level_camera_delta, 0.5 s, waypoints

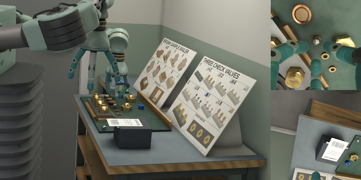R -104 316 1316, 0 100 0, 0 0 100, 142, tips 0 -82 147, 71 41 147, -71 41 147. L -49 505 1847, 0 100 0, 94 0 33, 27, tips 0 22 147, 19 -11 146, -19 -11 147. Base. Camera 572, 2 25 97, 100 -7 0

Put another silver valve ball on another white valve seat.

R500500500 L503541500500500500499t500500500i500500500m500500500 B500500500
